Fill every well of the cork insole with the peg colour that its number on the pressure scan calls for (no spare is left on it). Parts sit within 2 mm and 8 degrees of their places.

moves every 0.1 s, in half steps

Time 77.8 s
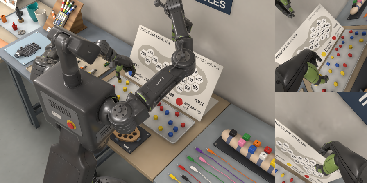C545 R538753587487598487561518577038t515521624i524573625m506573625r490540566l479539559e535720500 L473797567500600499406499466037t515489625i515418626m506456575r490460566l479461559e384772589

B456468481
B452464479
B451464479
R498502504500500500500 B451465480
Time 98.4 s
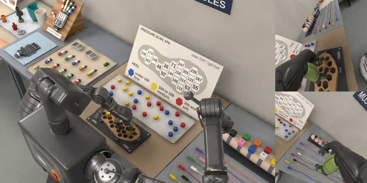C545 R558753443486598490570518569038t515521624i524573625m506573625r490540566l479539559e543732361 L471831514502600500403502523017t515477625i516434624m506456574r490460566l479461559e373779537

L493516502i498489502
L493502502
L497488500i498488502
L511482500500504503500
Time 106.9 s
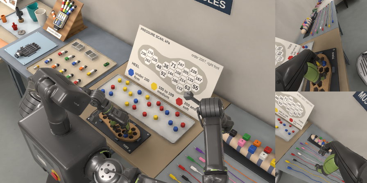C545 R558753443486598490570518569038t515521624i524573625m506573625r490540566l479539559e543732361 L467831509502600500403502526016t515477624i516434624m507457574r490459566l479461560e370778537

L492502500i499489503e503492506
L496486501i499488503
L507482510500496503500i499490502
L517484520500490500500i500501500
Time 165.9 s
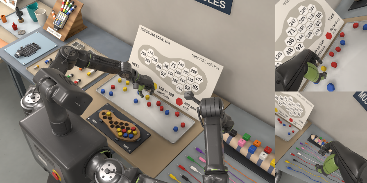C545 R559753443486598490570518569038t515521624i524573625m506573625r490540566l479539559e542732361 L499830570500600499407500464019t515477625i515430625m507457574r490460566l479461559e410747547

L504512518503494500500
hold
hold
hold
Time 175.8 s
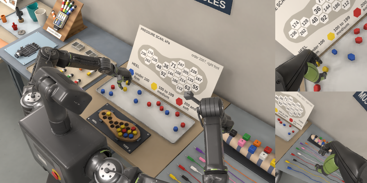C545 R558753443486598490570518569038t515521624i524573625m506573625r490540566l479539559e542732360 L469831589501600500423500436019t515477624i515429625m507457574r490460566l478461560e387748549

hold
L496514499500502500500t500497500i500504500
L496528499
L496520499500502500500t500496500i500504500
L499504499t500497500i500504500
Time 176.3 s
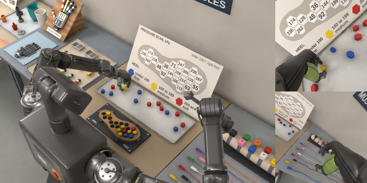C545 R558753443486598489570518569038t515521624i524573625m506573625r490540566l479539559e542732360 L468836589501600500422500437015t515474624i515433625m507457574r490460566l478461560e388750548

Lt500497500i500504500
Lt500497500i500504500
Lt500497500i501504500
Lt500496500i501504500
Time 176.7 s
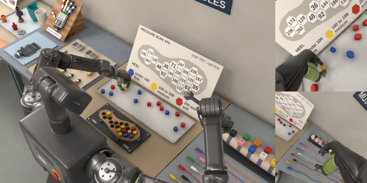C545 R558753443486598490570518569038t515521624i524573625m506573625r490540566l479539559e542731360 L468836589500600500422500437009t515471624i515437625m507457574r490460566l478461560e387750548

Li501505500
L499496499t500498499i500503499
L499484499t500497499i500503499m500500497r500500497l501500498
L497470497t500494499i500505499
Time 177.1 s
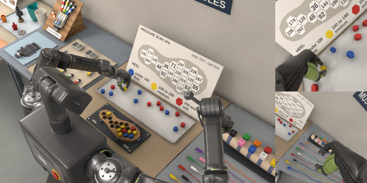C545 R558753443486598489570518569038t515521624i524573625m506573625r490540566l479539559e542732360 L468835589500600500422500437008t515470624i516438625m507456574r490460566l478461559e387750548

L497460486m500500497r500500497l501500497
L495458470500498500500m500500497r500499497
L494468449
L492480431500496500500t501495499i501506498m500500498l500499499e475490497
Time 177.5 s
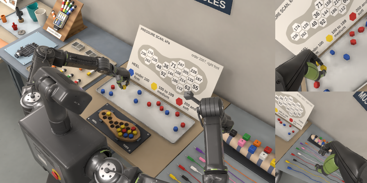C545 R558753443486598489570518569038t515521624i524573625m506573625r490540566l479539559e542731360 L468827585500600500423500436007t515469625i515438626m507456570r490459562l479461556e382746548

L490490412500494500500e480494497
L489496403499494501500
L489498397499494501500
L487498395500494500500
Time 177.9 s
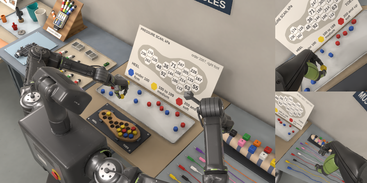C545 R558753443486598490570518569038t515521624i524573625m506573625r490540566l479539559e542731360 L466826566500600500426500433007t515470625i515439626m507456569r490459561l479460556e377746547

L489498397500494500500
L489498397
L489498397499496501500e517514503
L489500400499494501500e528512505
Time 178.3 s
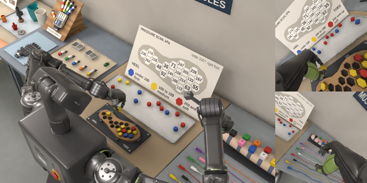C545 R558753443486598490570518569038t515521624i524573625m506573625r490540566l479539559e542732361 L463826543500600500428500431007t515470625i515439626m507456569r490459561l479460556e377750547

L490502410500494500500
L491502421500496500500
L492504442
L495508462499498501500
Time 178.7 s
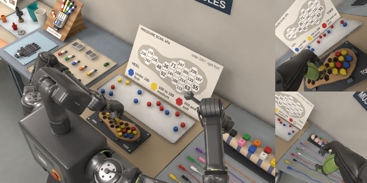C545 R559753443486598490570518569038t515521624i524573625m506573625r490540566l479539559e542732361 L462826525500600500431500428007t515470625i515439626m507456569r490459561l479460556e384755548

L496512482
L497516494
L497516500
L497512500
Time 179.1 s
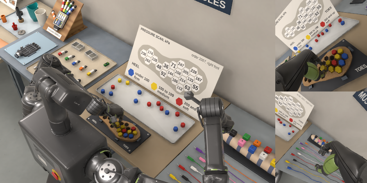C545 R559753443486598490570518569038t515521624i524573625m506573625r490540566l479539559e542732361 L462829521500600500432500427007t515470625i515439626m507456569r490459561l479460556e386757547

L499506499
L499502499
hold
hold
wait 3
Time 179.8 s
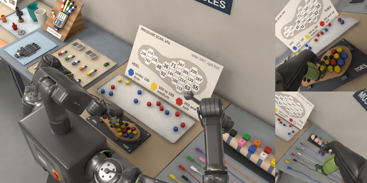C545 R559753443486598490570518569038t515521624i524573625m506573625r490540566l479539559e542732361 L462831521500600500431500427007t515470625i515439626m507456569r490459561l479460556e386758547

L497498503
hold
L497498500
hold
L499500499
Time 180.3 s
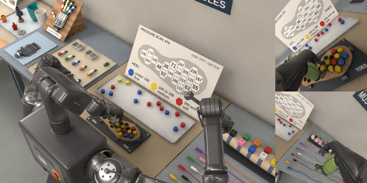C545 R559753443486598490570518569038t515521624i524573625m506573625r490540566l479539559e542732361 L461831521500600500431500427007t515470625i515439626m507456569r490459561l479460556e386758547

L499506499
L500510497
hold
hold
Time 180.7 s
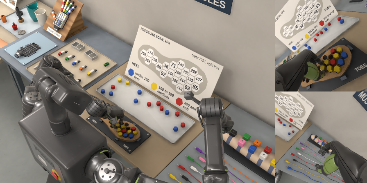C545 R559753443486598490570518569038t515521624i524573625m506573625r490540566l479539559e542732361 L462833521500600500431500427007t515470625i515439626m507456569r490459561l479460556e387759547

L497500500
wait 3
L497500500499504499500t500497499i500502499
L497500500500506497500t501500500i500501500e496492501
L499500499501504499500t500502500i500498500
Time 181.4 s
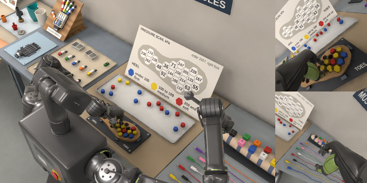C545 R559753443486598490570518569038t515521624i524573625m506573625r490540566l479539559e542732361 L462833521500600500430500429008t516470625i515438625m507456569r490459561l479460556e386758547

L500498500500502500500t500504500i500496500
Lt500508500i500491500m500500501r500500501l500500501
Lt500506500m500500502r500500502l500500502
Lr500501503
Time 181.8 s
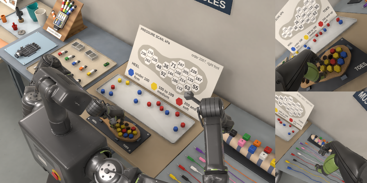C545 R559753443486598490570518569038t515521624i524573625m506573625r490540566l479539559e542732361 L462833521500600500429500430017t515476625i515432626m507456569r490459562l479460556e386758547

Li500499500m500500502r500501503l500500502
Lt499500500m499500502r500500502
Lm499500502r500500502
L497496500t500499500m500500502l500501501
L497484500m500500502
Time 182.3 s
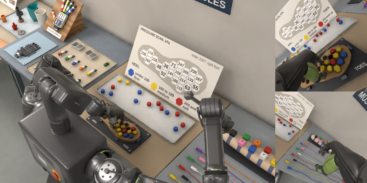C545 R559753443486598490570518569038t515521624i524573625m506573625r490540566l479539559e542732361 L462833521500600500429500430020t515478625i515429626m506457572r490460566l478460559e386758547

L494472497
L477478483
L460490472
L469500478
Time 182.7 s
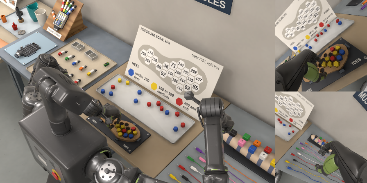C545 R559753443486598490570518569038t515521624i524573625m506573625r490540566l479539559e542732361 L457829517500600500429500429019t515477625i515429626m506457574r490460566l478461559e383757547

L486504492
L497508500
L500512500
L499516499
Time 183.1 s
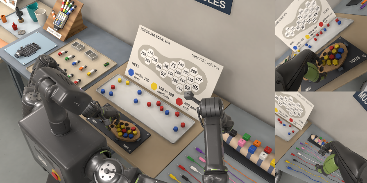C545 R558753443486598490570518569038t515521624i524573625m506573625r490540566l479539559e542732361 L456830517501600500429501429018t515477625i516431625m506457574r490460566l478461559e382758547

L497520500
L497522500
L497522500i499497501
L496522499i499495501
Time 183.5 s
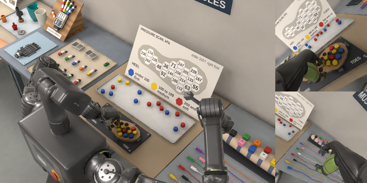C545 R558753443486598490570518569038t515521624i524573625m506573625r490540566l479539559e542732361 L457831518502600501429502429017t515477625i515433624m506457574r490460566l478461559e382759546

hold
Li499493502
Li499492502
L493518499i500491502
L493504499i500490502e507492501
L494488500i500490502
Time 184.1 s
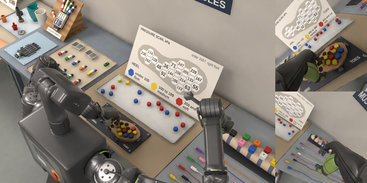C545 R558753443486598490570518569038t515521624i524573625m506573625r490540566l479539559e542732361 L456831518501600501429501430020t515477625i515428626m506456574r490460566l478461559e382758547

L503484511499502504500i499491502
L513484524499504501500i500501500
L522488541500508500500i500505499
L529492556500510500500i500506499
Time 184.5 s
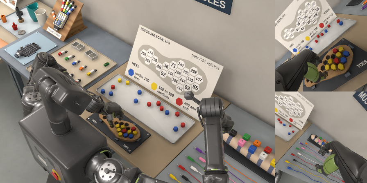C545 R559753443486598490570518569038t515521624i524573625m506573625r490540566l479539559e542732361 L460828524500600500426500433020t515477625i515427626m506456574r490460566l478461559e381755547

L538496573500512500500e500474503
L545498583500514500500e507474504
L548498589500514500500e514474505
L546498584501514499500e524482504
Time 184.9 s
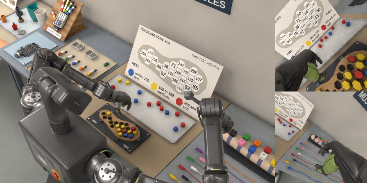C545 R559753443486598489570518569038t515521624i524573625m506573625r490540566l479539559e542732361 L469828540499600500420499439020t515477625i515429626m506457574r490460566l478461559e382749548

L546498584501514499500e527486504
L545500583499514499500e535484504
L541502579499512499500
L535506567501510499500
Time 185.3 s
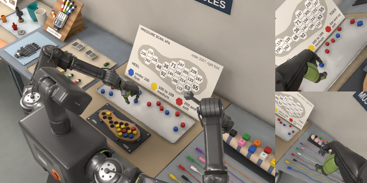C545 R559753443486598490570518569038t515521624i524573625m506573625r490540566l479539559e542732361 L480829560500600499414499449019t515477625i515429626m506457574r490460566l478461559e390746549

L525512546501508499500
L513516530
L506510514501502499500
hold
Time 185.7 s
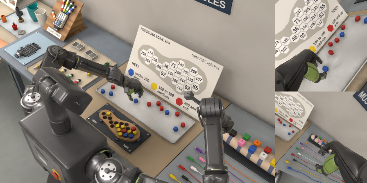C545 R559753443486598490570518569038t515521624i524573625m506573625r490540566l479539559e542732360 L484832566500600500412500452019t515477625i515429626m506457574r490460566l478461559e395747549

hold
hold
L497516500t500495500i500506500
L497528500
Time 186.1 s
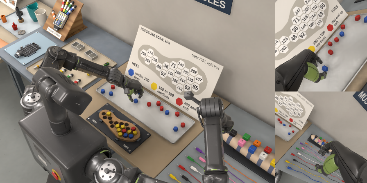C545 R558753443486598490570518569038t515521624i524573625m506573625r490540566l479539559e542732360 L483833566500600500413500452018t515476625i515430626m506457574r490460566l478461559e395748549

L499522499t500495500i500506500
L499504499t500495500i500506500
Lt499495500i500506500
Lt500495500i501507500
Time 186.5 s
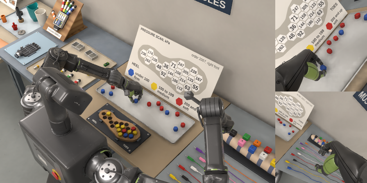C545 R559753443486598490570518569038t515521624i524573625m506573625r490540566l479539559e542732361 L484836566500600500413500452008t515470625i515437626m506457574r490460566l478461559e396749548

Lt500498499i500504499
Lt501495498i501506498m500500498r500500498l501500499
Lm500500497r500500497l501499498
L497496500t501492498i501506498l501500497
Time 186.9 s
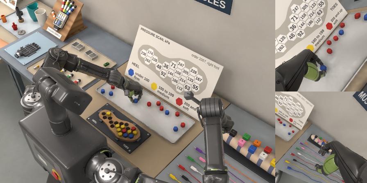C545 R559753443486598490570518569038t515521624i524573625m506573625r490540566l479539559e542732361 L483836566500600500413500452008t515470624i516439626m506456572r490460564l479460558e396749548

L499484499i501506499m500500497r500500497
L497470497m500500497r500499498l500500498
L494462489500504500500e490472502
L490460479500510500500
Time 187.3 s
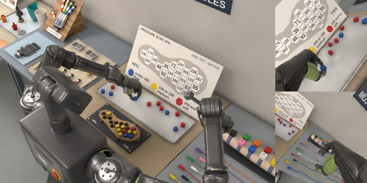C545 R558752443486598490570518569038t515521624i524573625m506573625r490540566l479539559e542731360 L483829565500600500411500453007t515469624i516438626m506456569r490459562l479460555e394746549

L484468465500518500500
L475482451500526500500
L471490438500532500500
L468496430499536501500
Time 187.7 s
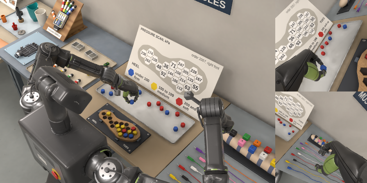C545 R559753443486598490570518569038t515521624i524573625m506573625r490540566l479539559e542731360 L479826556500600500405500469007t515469624i516438626m506456569r490459562l479460555e388742549

Re500498503 L467498425499540501500e479484499
L467498425500540500500e477492497
L468498427499538499500e475502497
L468498427499538499500e479502499
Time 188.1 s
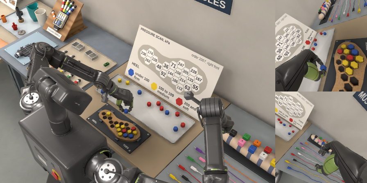C545 R558752443486598490570518569038t515521624i524573625m506573625r490540566l479539559e542731360 L471826538500600500400500502007t515469624i516438626m506456569r490459562l479460555e382741548

Re503504506 L469500434500534500500e483506497
L474504444499530501500e487508499
L481504456499522501500
L488504472499514499500
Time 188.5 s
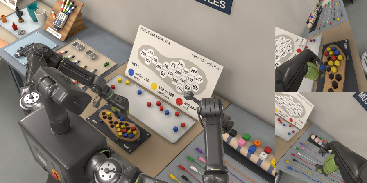C545 R558753443486598490570518569038t515521624i524573625m506573625r490540566l479539559e542732361 L467827527500600501402500522007t515469624i516438626m506456569r490459562l479460555e379742548

L491512486
L496516496499502501500
L499514499
L500510500
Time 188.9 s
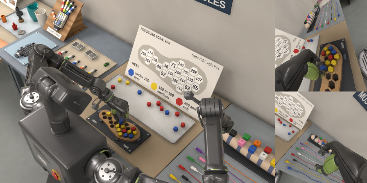C545 R558753443486598490570518569038t515521624i524573625m506573625r490540566l479539559e542732361 L466830526499600500403500524007t515469624i516438626m506456569r490459562l479460555e380744548

L500506500
L499504499501500499500i501507498r500500499
Lt502494499
hold
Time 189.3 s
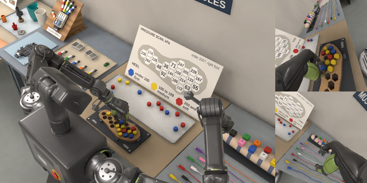C545 R558753443486598490570518569038t515521624i524573625m506573625r490540566l479539559e542732361 L466831526500600500403500524007t515469624i516439626m506456569r490459561l479460555e380745548

hold
L497502500500496500500
L499506501500494500500
hold
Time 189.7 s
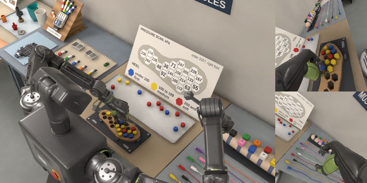C545 R559753443486598490570518569038t515521624i524573625m506573625r490540566l479539559e542732361 L466832526500600500402500521007t516470625i516439626m506456569r490459561l479460555e380745548

L499502499
hold
hold
L499498499500504500500t499495499i500505499
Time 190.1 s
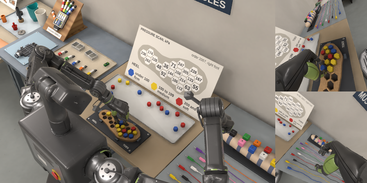C545 R558753443486598490570518569038t515521624i524573625m506573625r490540566l479539559e542732361 L466833526500600500402500521007t516470625i516439626m506456569r490459561l479460555e380746548

L499498499500508500500t500498500i500502500
L497498500500508500500t500501500i500499500
Lt501503500i500497500
Lt501505499i500495499
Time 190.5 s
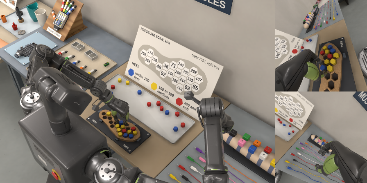C545 R559753443486598490570518569038t515521624i524573625m506573625r490540566l479539559e542732361 L466833526500600500403500526010t516471625i516437626m506456569r490459561l479460555e381744548

L499498499t500509500i500490499m500500502r500500502l500500502
Lt499505500i500492499r500501503
Li499496500m500500502l500500503
Lm500500502r500500502
Lt499499500m500500503r500500502l500500502
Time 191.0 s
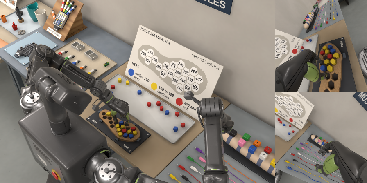C545 R559753443486598490570518569038t515521624i524573625m506573625r490540566l479539559e542732361 L466833526500600500403500526020t516478625i515428626m506456571r491460564l479460558e381745548

L499496499
L499484499m500500502
L493474502
L473478510m500500501
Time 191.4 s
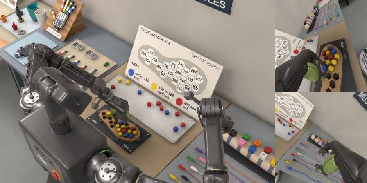C545 R559753443486598490570518569038t515521624i524573625m506573625r490540566l479539559e542732361 L465829526500600500403500526019t515477625i515429626m506457573r491460565l478460559e380743548

L456492516r499500501e449506489
L466500512e462516491
L486504503e487514496
L499508499
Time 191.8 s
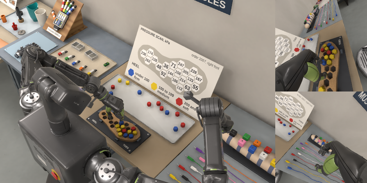C545 R558753443486598490570518569038t515521624i524573625m506573625r490540566l479539559e542732361 L460829528500600500403500526019t515477625i515429626m506457574r490460566l478460559e372745546

L501512499
L500518500
L496522499
L496522499
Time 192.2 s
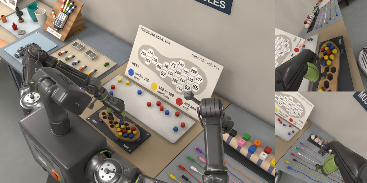C545 R559753443486598490570518569038t515521624i524573625m506573625r490540566l479539559e542732361 L461831529501600500403501526018t515477625i515431625m506457574r490460566l478460559e373746546

L496524499
Li500496501
Li500494502
Li500492502
Li499491502
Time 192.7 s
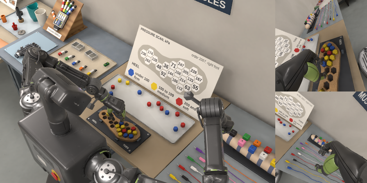C545 R558753442486598490570518569038t515521624i524573625m506573625r490540566l479539559e542732361 L462831528502600500403502526016t515477625i516435624m506457574r490460566l478460559e373746547

L492518500i499490502
L492504500i499489502
L493488502500498506500i499488502
L502484510500496503500i499490502
L510484521500492500500i499500500
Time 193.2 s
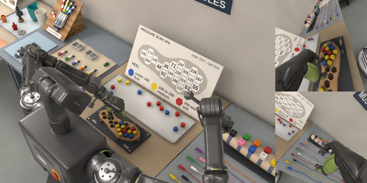C545 R559753443486598489570518569038t515521624i524573625m506573625r490540566l479539559e542732361 L461830529500600500403500524022t515477625i515423626m506457574r490460566l478460559e372745546

L519488538500484500500i500505499
L526492553500478500500i500507499
L533496566501472501500
L538498576501468501500e533498507
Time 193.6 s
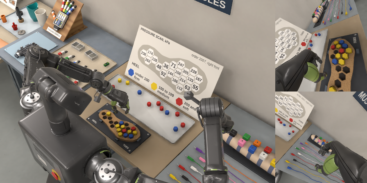C545 R558753443486598490570518569038t515521624i524573625m506573625r490540566l479539559e542732361 L467828541500600499400500509020t515477625i515428626m506457574r490460566l478460559e376745547

L542498580501468499500e538498507
L541498582501468499500e544498507
L539500580500466500500e545504505
L539498580503466500500
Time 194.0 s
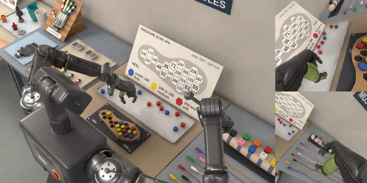C545 R559753443486598489570518569038t515521624i524573625m506573625r490540566l479539559e542732361 L475828556500600499401500487019t515477625i515429626m506457574r490460566l478460559e385745549

L541498579503468500500
L539498577501468499500
L535502570501470499500
L529508562501474501500
